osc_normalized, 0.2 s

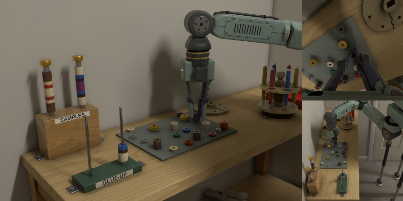R 627 -181 46, 0 0 -100, -82 -57 0, 18. Camera 314 702 374, 44 -85 -30, -89 -45 -2

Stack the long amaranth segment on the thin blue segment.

[0.008, 0.023, 0.196, 0.001, -0.001, -0.028, 1.00]
